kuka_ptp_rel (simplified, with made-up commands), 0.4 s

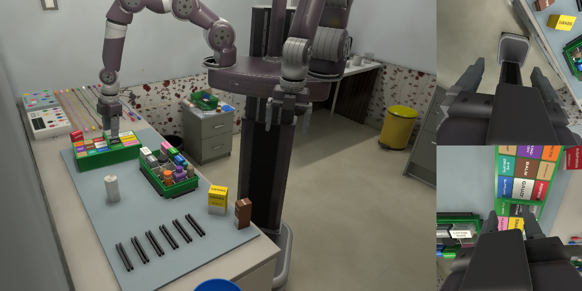R joints 62 52 18 94 1 10 -36, 258 -564 144, 6 -11 -99, -47 -88 7, 49. L joints -18 4 35 115 0 26 18, 336 100 299, 0 0 -100, 0 -100 0, 94. Torso joints 871. Base. Camera 1185 134 718, -83 -24 -50, -28 96 2

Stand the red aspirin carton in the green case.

R: PTP_REL {A1 9.30, A2 12.49, A3 -6.91, A4 -21.30, A5 18.67, A6 15.30, A7 -31.40}
L: PTP_REL {A1 0.08, A2 -0.05, A3 0.02, A4 0.06, A5 0.04, A6 -0.05, A7 -0.12}
